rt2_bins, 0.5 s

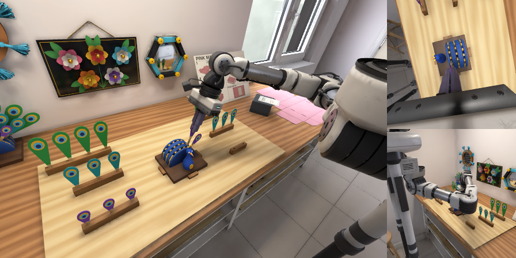R 617 38 163, 1 33 -94, 100 -1 1, 1. Base. Camera 235 367 527, 61 -52 -59, -60 -80 8

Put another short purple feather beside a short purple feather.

0 128 136 107 128 128 128 255 128 128 128
